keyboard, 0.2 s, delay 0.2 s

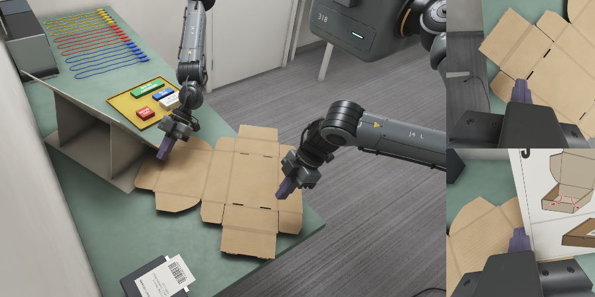R -173 749 722, -43 65 -63, -83 0 56, 0. L 180 693 533, -36 92 -13, -34 0 94, 0. Base. Camera 1622, 2 70 71, 100 -3 0

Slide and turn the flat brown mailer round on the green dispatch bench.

R> a9 w5 e1 z5
